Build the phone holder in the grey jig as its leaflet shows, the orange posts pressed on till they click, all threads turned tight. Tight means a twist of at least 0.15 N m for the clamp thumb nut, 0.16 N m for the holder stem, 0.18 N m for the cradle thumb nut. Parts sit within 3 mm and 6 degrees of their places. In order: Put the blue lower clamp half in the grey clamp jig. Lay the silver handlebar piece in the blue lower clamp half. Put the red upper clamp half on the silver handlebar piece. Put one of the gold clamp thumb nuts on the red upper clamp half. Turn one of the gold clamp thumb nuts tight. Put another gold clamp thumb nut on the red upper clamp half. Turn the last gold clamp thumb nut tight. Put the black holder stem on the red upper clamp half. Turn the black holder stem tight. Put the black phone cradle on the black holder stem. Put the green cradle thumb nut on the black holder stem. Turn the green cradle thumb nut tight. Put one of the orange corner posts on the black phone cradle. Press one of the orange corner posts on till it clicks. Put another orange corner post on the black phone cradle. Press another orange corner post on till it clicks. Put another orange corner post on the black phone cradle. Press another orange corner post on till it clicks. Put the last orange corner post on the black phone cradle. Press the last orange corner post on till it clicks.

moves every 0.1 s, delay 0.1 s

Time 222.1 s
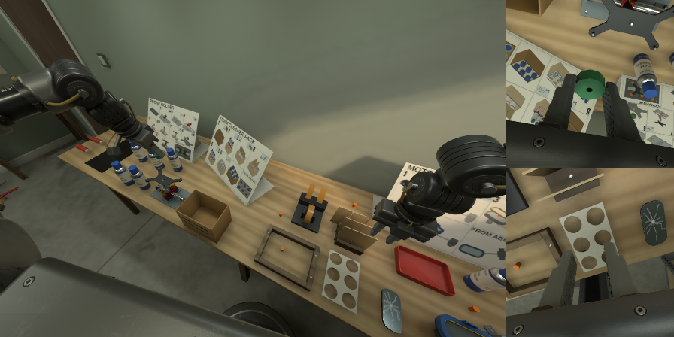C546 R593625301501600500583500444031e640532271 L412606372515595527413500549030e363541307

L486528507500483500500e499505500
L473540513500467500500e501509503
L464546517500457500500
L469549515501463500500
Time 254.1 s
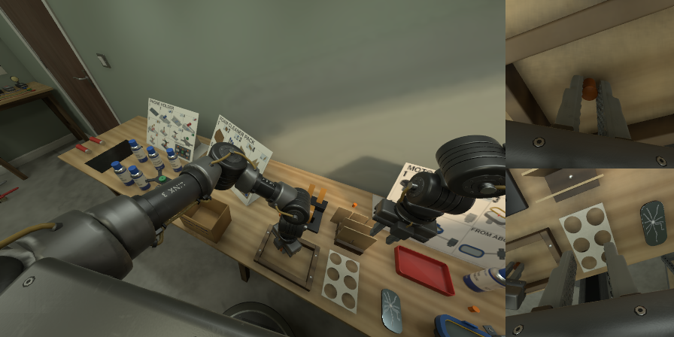C546 R593625301500600500583500444031e640532272 L530680312500600500552500414015e481581330

hold
L497491502
L491476505500498500500e491480511
L481464510500495500500
L470458517500492500500
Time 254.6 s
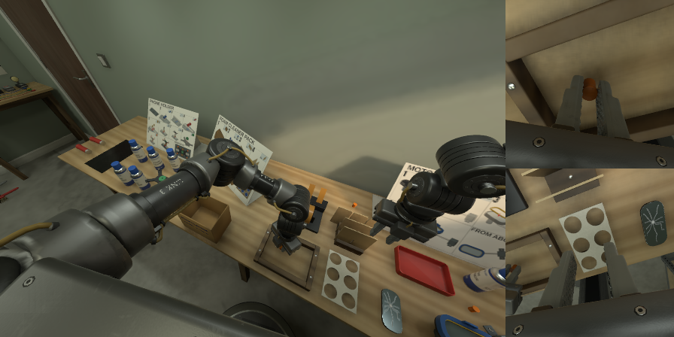C546 R593625301500600500583500444031e639532271 L527673314500600501553500415015e476574335

L459457524500489500500
L451461528499487500500
L448466530499486500500e447461516
L446468532500485501500e445459512
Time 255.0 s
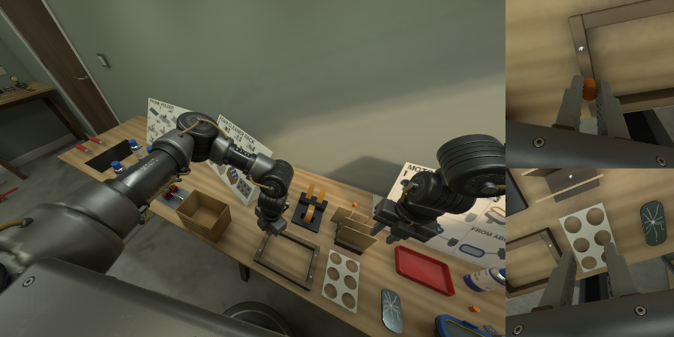C546 R593625301500600500583500444031e640532271 L509656324501600501567500426015e455559343

L447471531500485501500e443469506
L447476530499486500500e440478501
L447479531499486500500
L446483531500486500500
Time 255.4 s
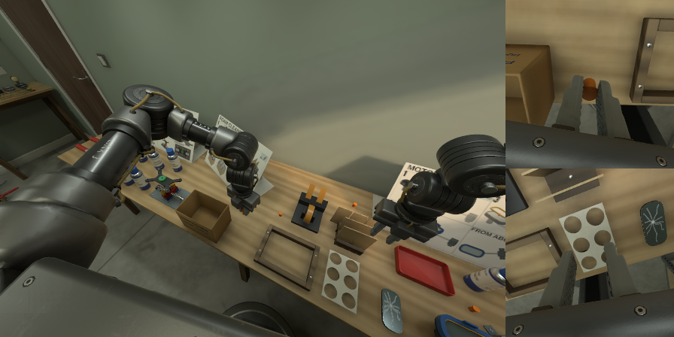C546 R593625301500600500583500444031e639532271 L486644338500600500581500442015e428548344

L447486531500486501500
L448488531500485501500
L449492530500485500500
L448496531500486500500e458495485
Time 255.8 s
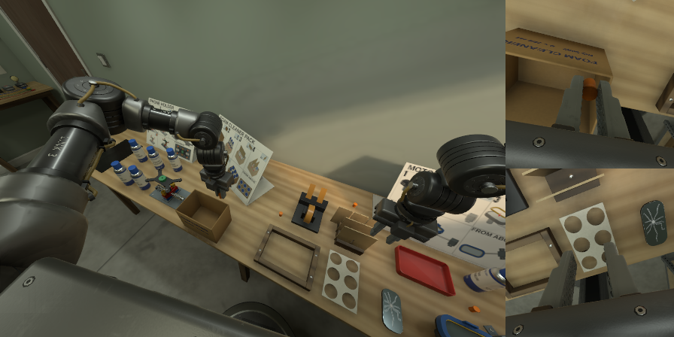C546 R593625301500600500583500444031e640532271 L464638351500600500592500461015e407545339

L446498531500486500500
L447499531501486500500
L448500531501486501500
L448500531500486501500
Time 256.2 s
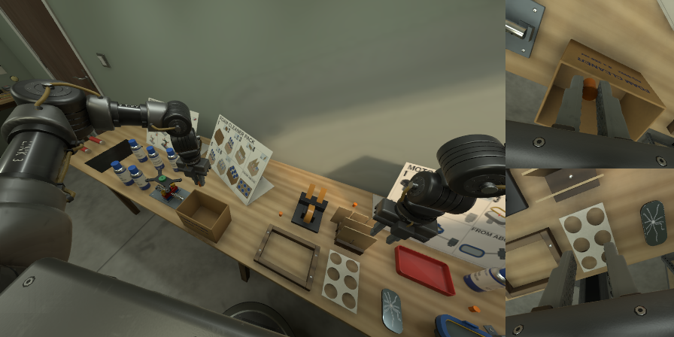C546 R593625301500600500583500444031e640532271 L440637365501600500598499481015e393544333

L451501529500486501500
L455503526501487500500
L465506520501491500500e495501497
L478507513501494501500e500500500
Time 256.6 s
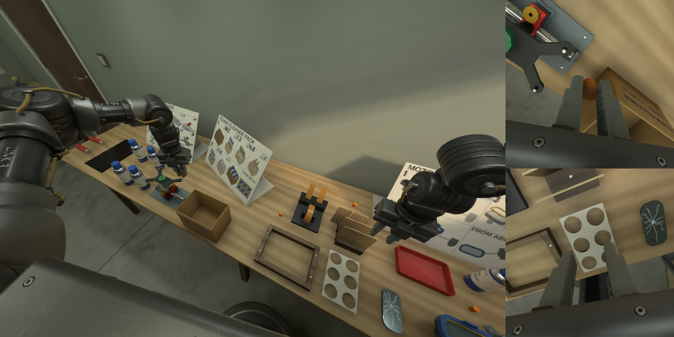C546 R593625301500600500583500444031e640532271 L420638377501600500600499501015e388546330

L489507508e503503502
L496508503e501505501
L500507501500500500500e501504501
Le501503501
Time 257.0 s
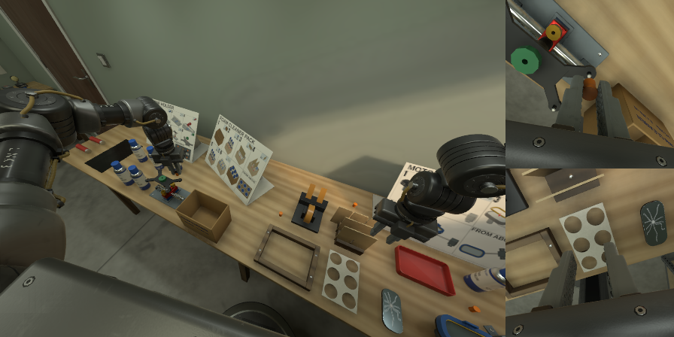C546 R593625301500600500583500444031e639532271 L415642380500600501600500505015e388547331

hold
hold
hold
L500505500
